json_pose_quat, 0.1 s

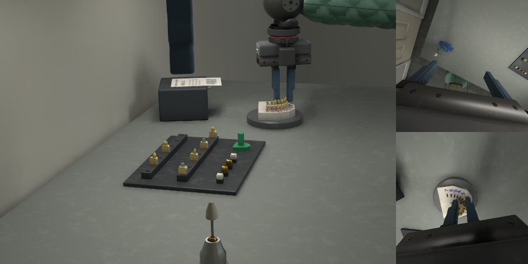R 570 -702 56, 0 0 -100, -100 -8 0, 18. L 773 71 319, 0 0 -100, 0 -100 0, 110. Base. Camera 762 698 437, 0 -95 -31, -100 1 -4
{"right": {"position": [0.570, -0.702, 0.056], "rotation": [0.001, 0.734, -0.679, 0.001], "gripper": 0.018}, "left": {"position": [0.773, 0.071, 0.319], "rotation": [0.001, -1.000, 0.000, 0.001], "gripper": 0.110}, "base": [0.000, 0.000, 0.000]}

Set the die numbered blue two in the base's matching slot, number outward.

{"right": {"position": [0.578, -0.692, 0.076], "rotation": [0.001, 0.731, -0.683, 0.000], "gripper": 0.023}}
